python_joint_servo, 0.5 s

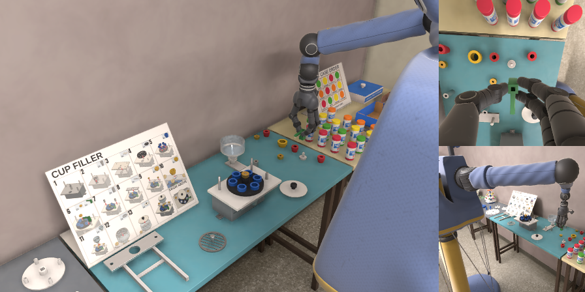R joints 104 66 -119 102 -73 1 -55, 686 -551 160, 0 0 -100, -100 1 0, 12, tips 0 -17 176, 15 19 178, -15 17 178. Torso joints 803. Base. Camera -128 696 961, 62 -59 -52, -69 -72 -1
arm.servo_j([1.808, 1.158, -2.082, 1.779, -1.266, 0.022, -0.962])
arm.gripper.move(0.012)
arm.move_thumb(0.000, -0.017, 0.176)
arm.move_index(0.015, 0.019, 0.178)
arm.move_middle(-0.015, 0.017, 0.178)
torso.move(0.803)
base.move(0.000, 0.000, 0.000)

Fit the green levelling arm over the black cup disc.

arm.servo_j([1.854, 1.081, -2.063, 1.964, -1.304, 0.029, -0.702])
arm.gripper.move(0.000)
arm.move_thumb(0.000, -0.002, 0.169)
arm.move_index(0.015, 0.005, 0.173)
arm.move_middle(-0.015, 0.005, 0.173)
torso.move(0.798)
